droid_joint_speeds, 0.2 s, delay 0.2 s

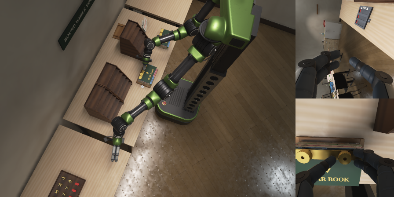R joints -39 11 73 35 -65 114, 422 133 84, 0 -2 -100, 10 -100 2, 33, tips 0 -26 145, 12 25 146, -12 25 146. L joints 59 39 55 -18 -71 47, 359 923 300, -19 91 -37, 13 -35 -93, 18, tips 0 18 146, 12 -17 147, -12 -17 147. Torso joints 836. Base. Camera 225 1012 1723, 5 -35 -94, -94 -33 7

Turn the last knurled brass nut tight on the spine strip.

[-0.08, 0.49, -0.75, -0.42, -1.03, -1.74, 0.73, 0.000, 0.000, 0.000, 0.000, 0.000, 0.000, 0.000, 0.000, 0.000, 0.00, 0.00, 0.01, 0.00, 0.00, 0.00, 0.86, 0.000, 0.000, 0.000, 0.000, 0.000, 0.000, 0.000, 0.000, 0.000, 0.000, 0.000, 0.000, 0.00]
